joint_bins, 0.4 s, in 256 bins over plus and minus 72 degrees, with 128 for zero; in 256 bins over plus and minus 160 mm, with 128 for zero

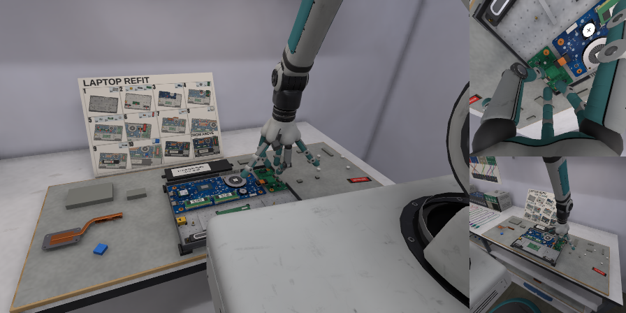R joints 8 44 106 0 29 -11, 565 -69 89, 0 0 -100, 100 5 0, 28, tips 0 -22 146, 112 -37 129, 13 18 147, -13 17 146, -111 -36 131. Torso joints 778. Base. Camera -2 248 501, 81 -27 -52, -29 -96 5

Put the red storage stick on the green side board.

145 129 124 127 131 116 46 128 128 128 128 128 128 128 128 128 128 128 128 128 128 128 128 128 128 128
